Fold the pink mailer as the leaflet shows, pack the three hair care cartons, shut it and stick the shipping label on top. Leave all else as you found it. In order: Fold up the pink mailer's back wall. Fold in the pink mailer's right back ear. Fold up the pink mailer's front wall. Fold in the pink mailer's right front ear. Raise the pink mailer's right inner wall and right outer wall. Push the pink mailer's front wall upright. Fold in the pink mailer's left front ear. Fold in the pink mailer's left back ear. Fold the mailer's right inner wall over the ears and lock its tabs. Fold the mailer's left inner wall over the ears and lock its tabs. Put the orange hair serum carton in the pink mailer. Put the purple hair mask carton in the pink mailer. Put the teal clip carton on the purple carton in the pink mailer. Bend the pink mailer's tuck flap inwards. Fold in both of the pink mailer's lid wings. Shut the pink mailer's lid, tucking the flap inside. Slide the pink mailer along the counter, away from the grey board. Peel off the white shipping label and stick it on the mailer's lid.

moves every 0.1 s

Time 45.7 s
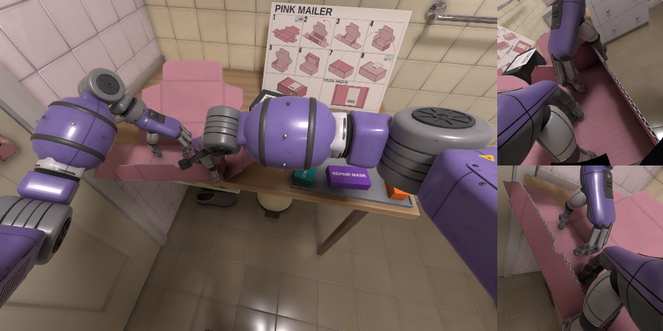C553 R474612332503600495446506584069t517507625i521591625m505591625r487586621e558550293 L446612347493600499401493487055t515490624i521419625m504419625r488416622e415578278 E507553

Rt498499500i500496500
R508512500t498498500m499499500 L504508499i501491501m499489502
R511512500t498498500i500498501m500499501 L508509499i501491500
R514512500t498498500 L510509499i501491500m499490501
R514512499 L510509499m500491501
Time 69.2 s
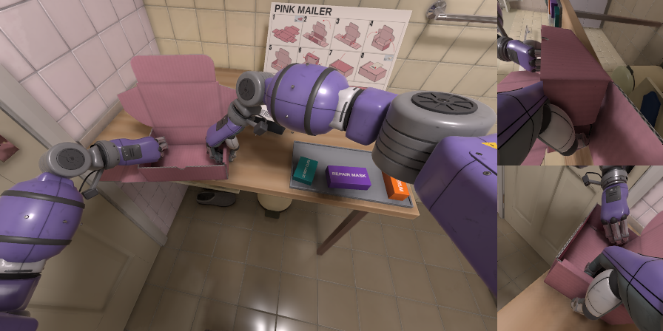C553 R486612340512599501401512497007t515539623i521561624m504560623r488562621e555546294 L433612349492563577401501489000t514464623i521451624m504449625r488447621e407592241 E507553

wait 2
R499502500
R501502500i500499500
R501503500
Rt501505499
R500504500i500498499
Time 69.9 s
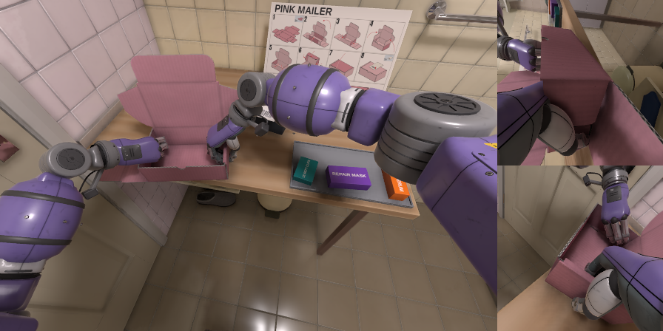C553 R486612340512599501401512497006t515540623i521561624m504561623r488562621e555546294 L434612349492563577401501489000t514464623i521451624m504449625r488447621e408592241 E507553

R500505501i500497499m500497499
hold
hold
L500514499t502491498i500502499
L500513500t502494499i500501500m501503499
L500512501t501495499i500500501m501502499r500499500
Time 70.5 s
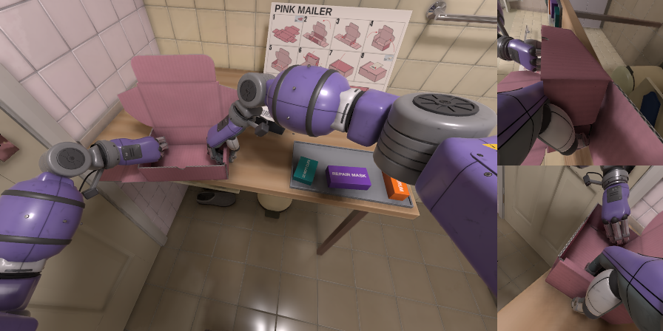C553 R486612340512599501401512497006t515539623i521561624m504560623r488562621e555546294 L434612350492563577401501490000t514464624i521451624m504449625r488447621e408592241 E507553

Rt501506498 L500511501502501500500t501496499i500499500
L499510502503501500500t501496499i500498500
L499509503504500500500t501497499m500501500
L500508503r500499500
L500506503504500500500i500499501
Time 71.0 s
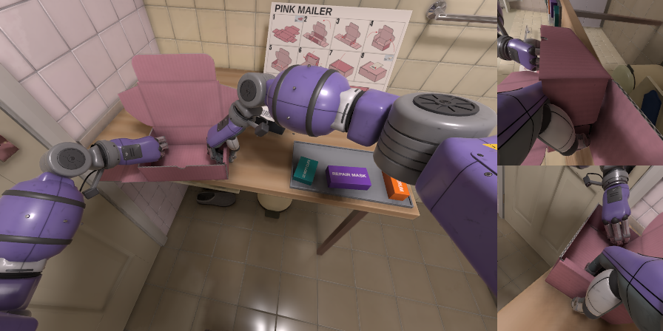C553 R486612340512599501401512497006t515539623i521560624m504560623r488562621e555546294 L433612350492562578401500489001t515465624i521449624m504449625r488446621e408592241 E507553

Lt501498500
L500506502504501500500t500498500r500499500
hold
hold
L500506501504500500500r500499500
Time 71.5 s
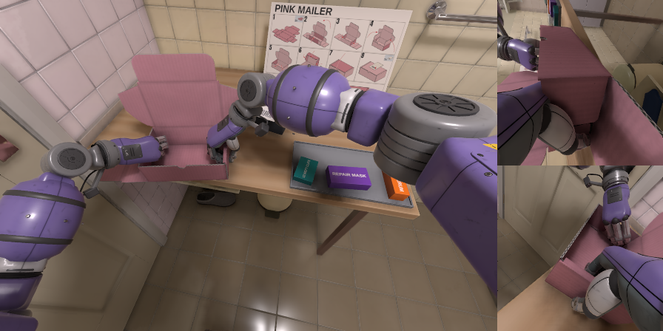C553 R486612340512599501401512497006t515539623i521560624m504560623r488562621e556546294 L433612350492561579401500490001t515465624i521449625m504449626r488445621e408592241 E507553

L500505502505500500500
L500505502505501500500
L500505501505501500500r500499500
L500505501
hold
hold
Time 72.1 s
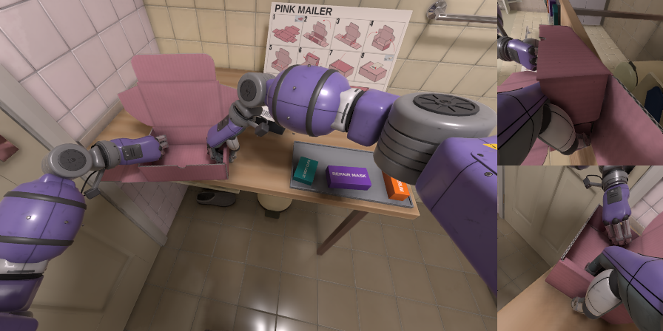C553 R486612340512599501401512497006t515539623i521560624m504560623r488562621e556546294 L433612351492559580401500490001t515465624i521449625m504448626r488443621e408593241 E507553

Lt499497499r500499500
Lt500491497i500503498m500504498
Lt500485495i500507497m500505497r500501500
L500506500t501484494i500508497m500506497r500501500
L500507500m500507497
L500508499502501500500r500501500
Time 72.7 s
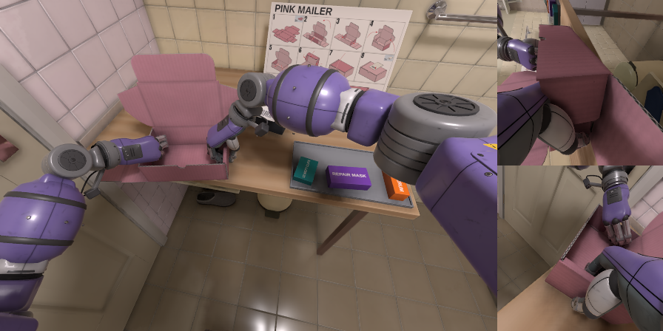C553 R486612340512599501401512497006t515540623i521560624m504560623r488562621e555546294 L433612351492559580401500490000t515463624i521450625m504449625r488443621e408593241 E507553

L500509499501501500500
L500510498500500500500t501486495m501507496
L500511498500500499500
L500511498500501499500t503485495m501506497r500501500
L500511498500501500500
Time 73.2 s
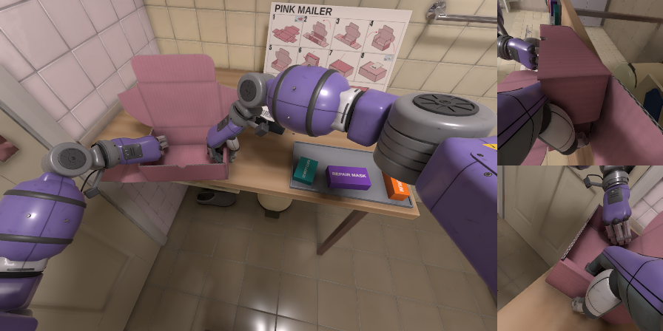C553 R486612340512599501401512497006t515540623i521561624m504560623r488562621e555546294 L433612351492561579401501489000t514463624i521450624m504449625r488444621e408592241 E507553

hold
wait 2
Lt502489496i499504498m501504498
L500510498t502492498i499503499m501503499
L500509499502501500500t501494498i500501499
L500507499504501500500t502495499i500501500m500503499r500499500
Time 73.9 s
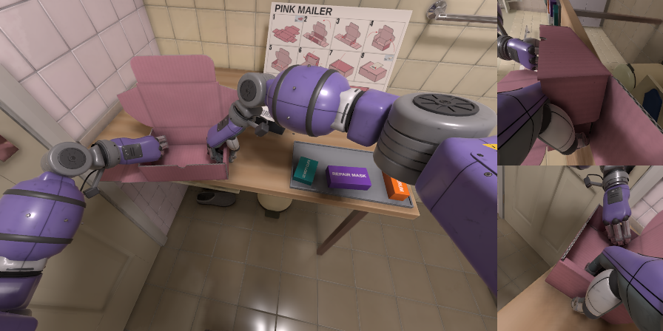C553 R486612340512599501401512497006t515539623i521560624m504560623r488562621e555546294 L433612351492561579401500490000t514464624i520450624m504449626r488445621e408592241 E507553

L500505500506500500500t501496499m500502499
L500504500507500500500t501497499i500501500
L500503500507501500500t501497499
L500502501508501500500t500498500i500500499r500499500
Lm500502499
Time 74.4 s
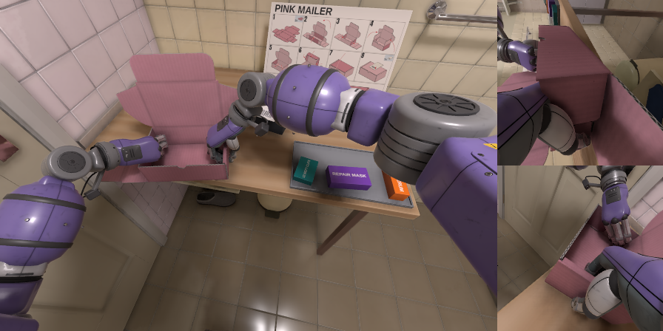C553 R486612340512599501401512497006t515539623i521560624m504560623r488562621e556546294 L433611351492556582401501490001t515465624i521449625m504448626r488444621e409593239 E507553

hold
Li500500501r500499500
Lt499498499
Lt499496498i500501500
Lt500489496i500505498m500504498
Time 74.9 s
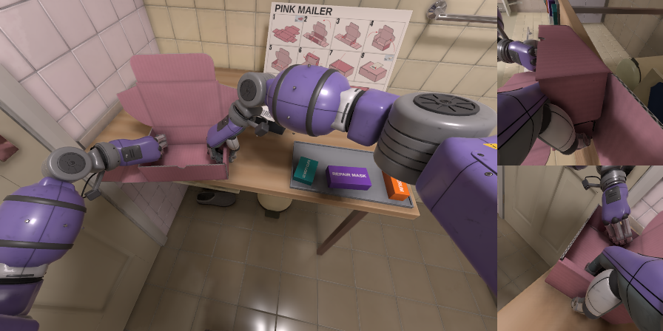C553 R486612340512599501401512497006t515539623i521560624m504560623r488562621e556546294 L433611351492555583401501490001t515465624i521449625m504448626r488443621e409593239 E507553

Lt501481493i499509496m500506497r500501500
Lt501478491i499511495m500507496
L501506500t501480492m501508496r500502500
L500507499502500500500
L500508498500500500500
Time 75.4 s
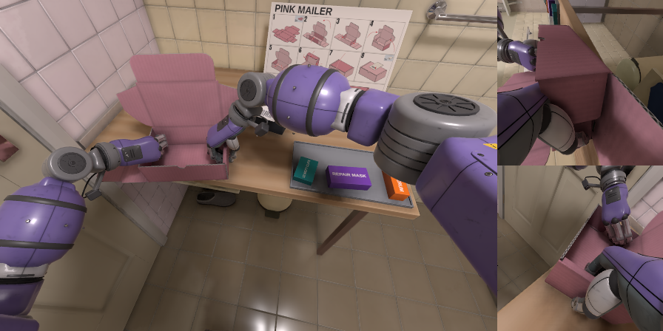C553 R486612340512599501401512497006t515539623i521560624m504560623r488562621e555546294 L433611351491556582401500489000t514462623i521449625m505448626r488444621e409593239 E507553

L501509498499501499500r500502499
L501510497499501499500
L500510496498501500500
L500511496498501500500t504480492
hold
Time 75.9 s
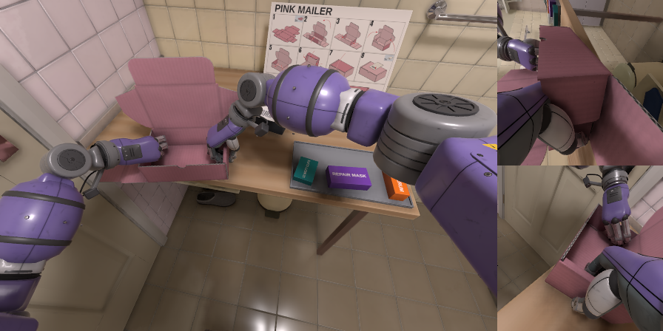C553 R486612340512599501401512497006t515539623i521560624m504560623r488562621e555546294 L433612350492561579401500489000t513462623i521449625m505449626r488446620e408592240 E507553

hold
hold
hold
R501503500t502510497i499495499m501496499 L501509498t502490497i500506498m500504499
R500503500500500501500t502511496i499494498 L501508499t501500500i500501500m500501500
R500502499 Lt500501500i500499500m500499500r500499500
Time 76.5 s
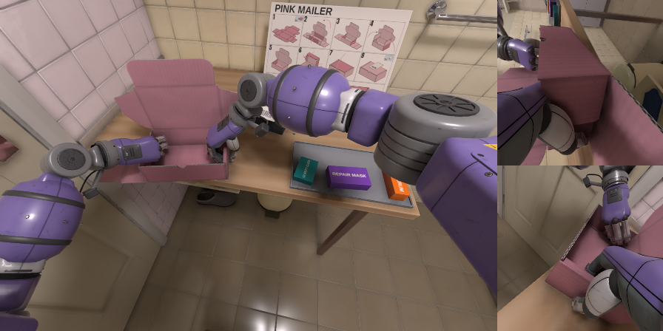C553 R486612340511599501401511497005t515540623i520560624m505560623r488562621e556546294 L433612350492561579401500489000t513463624i521450625m505448626r488446620e408592241 E507553

R500502499499500501500m500496498 Lt500501500i500498500m500498500r500498500
R499501499499500501500 Lt500501500i500496500m500497500r500497500
R499501499500499502500 Lt500501499i500496500m500497499r500496500
Lt501508500i500486501m500489500r500491501
L501507499501501500500t502516500i500483501m500489499r500490501
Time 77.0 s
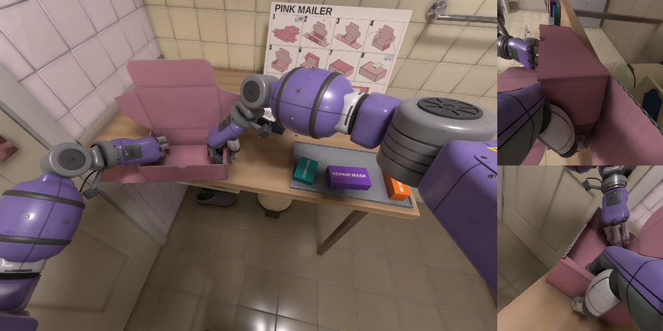C553 R486612339509600501400509496005t515540623i520560624m504560623r488562621e557547293 L433612350492562578401500490007t513467623i520446624m505443625r488441620e407592241 E507553

L501502498496500499500t503524500i500476500m500486500r500485501
L501494498491500498500t503527499i500472499m500486500r500480501e496496510
L500479497488500498500t501518499i501467497m499482500r500479500e491490516
L499464496487499499500t500505500i501485500r500489500e485483521
L499455495486500499500t499496501i501501502e483477525
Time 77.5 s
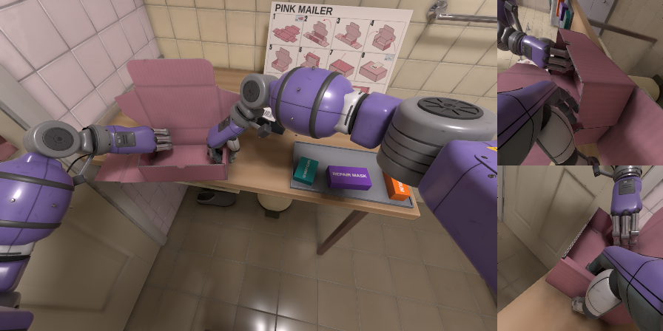C553 R486612339509600500400509496005t515540623i520560624m504560623r488562621e557547293 L433604348493575566401500489068t516496623i521407622m504419625r488415621e403587247 E507553

R502501500 L499454494486500497500t499493501i500509503r500501500e485477525
R514501500 L501467492489497493500
R528501499500501500500 L505487490493493488500i500503500
R535501498e530497495 L508496489495491486500
R536501498 L508497489495491486500i500501500
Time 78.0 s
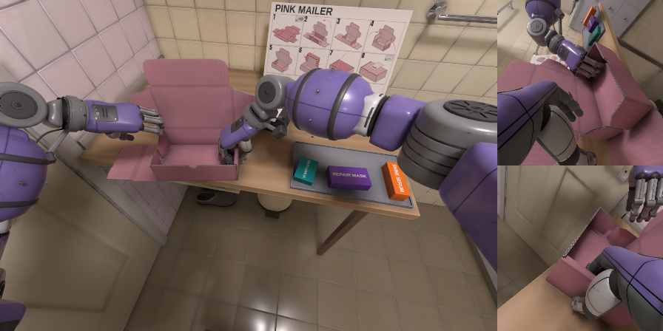C553 R496613339508600501400508496005t515540623i520560624m504560623r488562621e566547292 L436591342501586551403513480058t515490624i521416625m504417625r488416621e400583252 E507553

R535501499 L506497490494492486500
R535501499 L507498490494492486500
R534501499t501510497m500495498 L506498490495492487500
R535501499 L506498489495492486500
R535501498e522497491 L506498489494491486500
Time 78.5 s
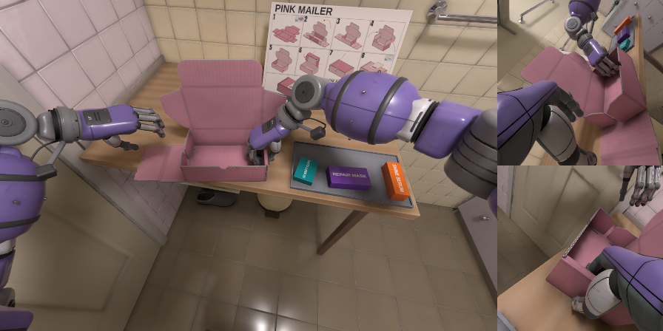C553 R514613338508600501400508496005t515540623i520560624m504560623r488562621e580547287 L439589336517588543414535463058t515490624i521417625m504417625r488416621e404588245 E507553

R532501498499501499500 L506498489494491486500
R519501499 L505499490495492486500
R507501500500500500500 L504499489495492486500
L504500489494492486500
L504500490494492487500e514511487
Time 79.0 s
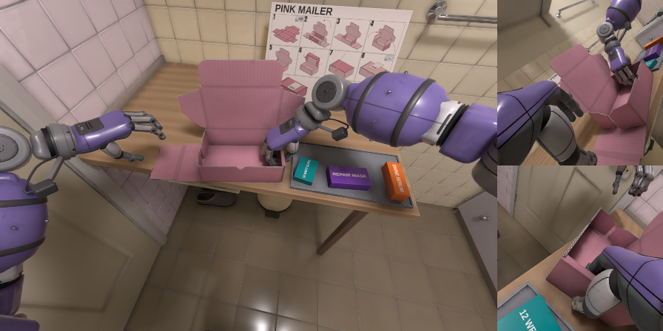C553 R523613337509600500400509497005t515540623i520560624m504560623r488562621e585546284 L443588330534586538433550446058t515490624i521417625m504417625r488416621e410594237 E507553

L503500494497495492500
hold
hold
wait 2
L500500500
L500499499
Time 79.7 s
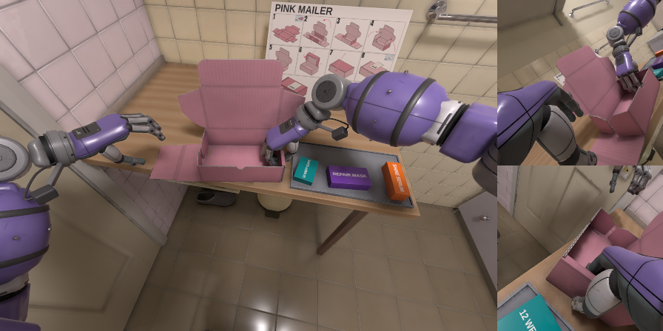C553 R523612337509600500400509497005t515540623i520560624m504560623r488562621e585546284 L444588328539584537439554442058t515490624i521417625m504417625r488416621e413596235 E507553

hold
hold
hold
Rt500505498i500497499m500497499 L497509499500502499500
Rt499500500i500500501m500499500 L494517498501503499500
Rt500499500i500501500m500501500r500501500 L492519498502503498500
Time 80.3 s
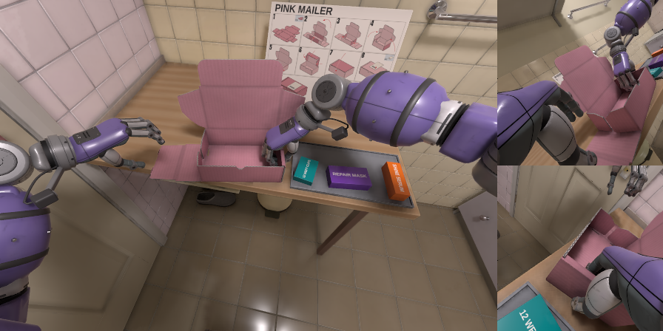C553 R523612337509600500400509497006t515539624i520560624m504560623r488562621e585546284 L442591327540584537438554443058t515490624i521417625m504417625r488416621e413596233 E507553

Rt500499500i500502500m500502500r500502500 L492519498502503498500
R499500501500501500500t500498500i500503500m500503500r500503500 L493520498501503499500
R497499501t500497500i500504500m500503500r500504500 L495519499500503499500
R496498500500501500500t500486500i500512501m500510501r500509500 L495519499
R496498500500501501500t500481500i500517501m500515501r500514501 L496518499501501500500
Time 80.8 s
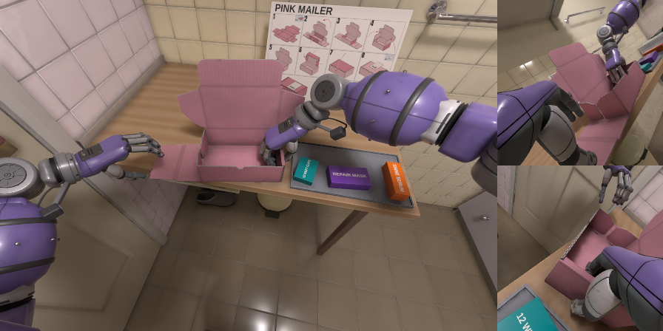C553 R522612337509600500400509498017t515534624i520566624m504565624r488567621e585545284 L439601326544582536437557448058t515490624i521417625m504417625r488416621e415597231 E507553

R496498500500501501500t500483500i501514501m500513501 L497518499
R497498500500502501500i501506500m500506501r499506500 L497518500500500500500
R496497500i501500501 L497518500
R497497500500501500500i500498500 L498518500
R496498500500501500500 L498517500
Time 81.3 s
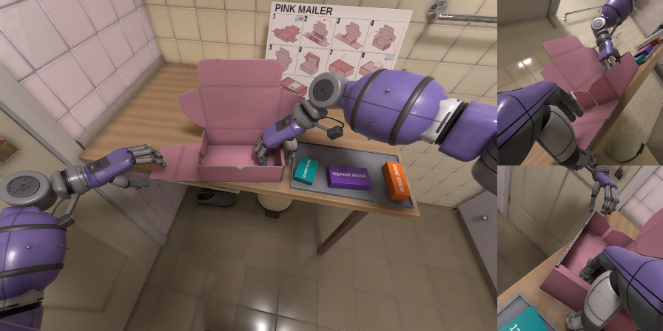C553 R520611337507600500400507501046t515517624i521578626m504577625r487578621e585545284 L438611326545582537437558448058t515490624i521417625m504417625r488416621e417598230 E507553

R497500500i500499500 L500515502
R498508500 L511510511
R499516500 L521500520
R500513500 L520480520499502501500e502500522
L514463514498503502500
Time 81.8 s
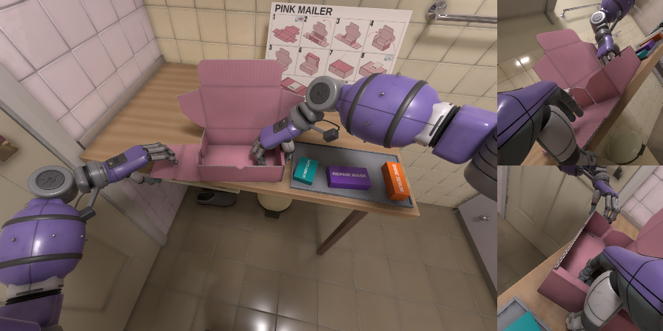C553 R518612338506600500400506501044t515516624i521575625m504576625r487578621e584547285 L444612333545582535436557449058t515490624i521417625m504417625r488416621e420599236 E507553

Ri499503501m500502501 L515454511498504503500
Ri500504501m500503501 L521455509498505503500t500499500
R503511499i500505501 L530458509498505503500
Ri500506501 L538464509498505503500t500498500
Rm500504501 L543474508498505503500e508495531
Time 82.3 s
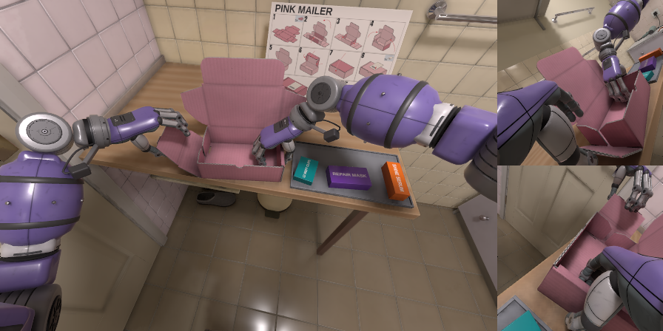C553 R519612338505600500400505501044t515516624i521574625m504576625r487578621e584547285 L458589337542586528428551452059t515491624i521417625m504417625r488416621e415594250 E507553

Ri500507501 L547482507498505503500
Ri500507502 L548491506498505503500t500497500
Ri500508502m500504502 L547499506497504504500
L540513504497502504500t500497500
L530520502498501503500
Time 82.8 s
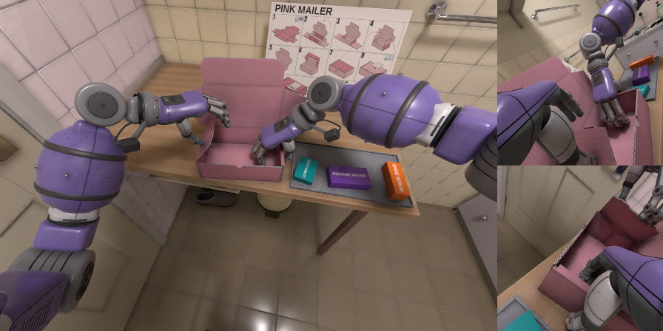C553 R519612338505600500400505501045t515516624i521575625m504577625r487578621e584547285 L482586339537591521421542456061t514493624i521417625m504417625r488416621e423593263 E507553

Ri501509501 L506505501500499500500t502494500
L480483501501497498500t503494500e493497498
Ri501510501 L464477499501497498500
L459482496500497499500t501499501
Rm499503501 L458489494499497500500
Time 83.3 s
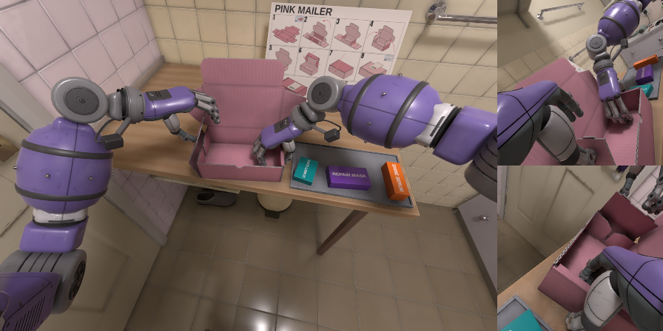C553 R519612338505600500400505501045t515516624i521575625m504577625r487578621e584547285 L472581338537590523423543453055t515487624i521417625m504417625r488416621e418591262 E507553

Ri500511501 L457492493499497501500t500501500
L456493493499498502500t500502500e480493488
L459494494499498502500e484494490
Ri501512501 L475497497t500502500e489496494
L491500500
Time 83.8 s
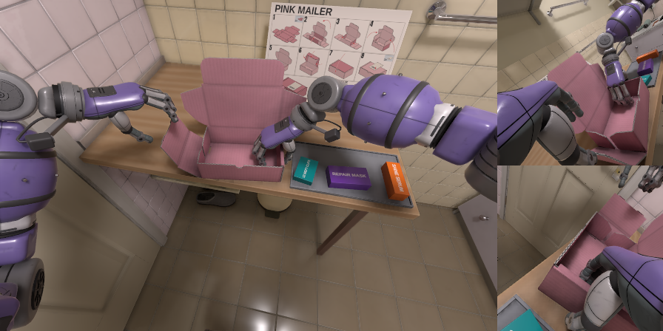C553 R519612338505600500400505501045t515516624i521576626m504578625r487578621e584547285 L451577335534591523424541449057t515489625i521417625m504417625r488416621e408588256 E507553

hold
Ri501512500
Ri501513500
hold
hold
Rm500502501 L500501502
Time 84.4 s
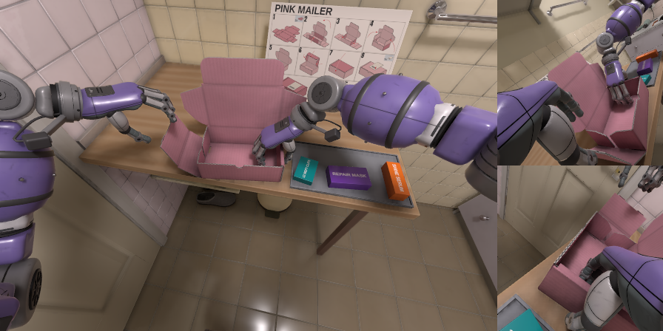C553 R519612338505600500400505501047t515516624i521579625m504578625r487578621e584547284 L451577335533591523424541449058t515490625i521417625m504417625r488416621e408588256 E507553

hold
Rm499502501
Ri501508501
Ri501507501
Ri501506501m500501501 L492502503499496501500t500495500i500505500m500505500r500505500
L479503506498488502500
Ri501505501 L473510507497485503500i500505500m500505500r500505500
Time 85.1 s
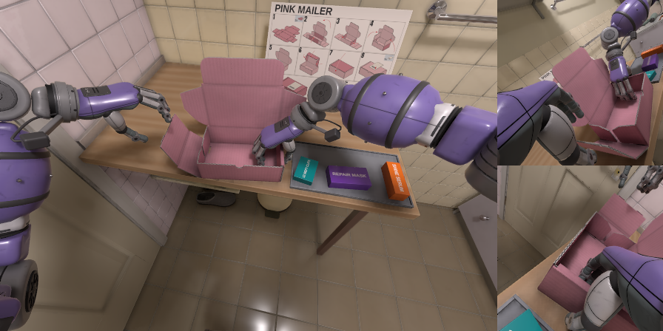C553 R519612338505600500400505501048t515516624i521580625m504578625r487578621e584547284 L446578336530592524428539442051t515486625i521420625m504420625r488420621e407587255 E507553

L475521507498487502500t500496500i500505500m500505500r500505500
Ri501505501 L484532505500492500500t500496500
L494540503502498499500t500500499i500501500m500499500r500503500
Ri501504500 L504534502504504497500t500493499i500504500m500502500
L512517502505510494500t500498500i500501500m500501500e514509498
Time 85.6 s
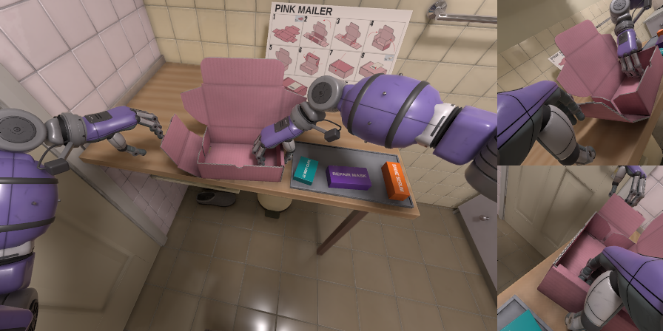C553 R519612338504600500400504502047t515516624i521579626m504577626r487578621e584547284 L440594338529591529435541436042t515482624i521425625m504423625r488425621e410592246 E507553

Ri501503500m500502500 L516505502506514492500t500495500i500503500
Ri501503501 L517501503506516492500t500501500i500499500
L515500504505517494500
Ri500502501 L514498505503518495500
L514498505502518496500
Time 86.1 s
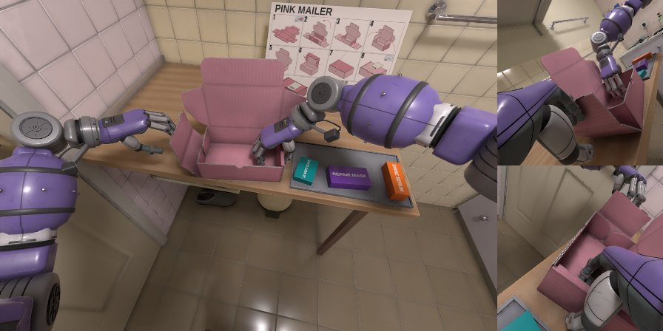C553 R519612338505600500400505502047t515516624i521579625m504578625r487578621e584547284 L449594339548584525425554462039t515480624i521426625m504425625r488425621e414593253 E507553

L514498505501518496500
Ri501502501 L515497505500518497500
L517497505500518499500
Ri501501501 L521498505500519499500
L525499505500519499500i501499500
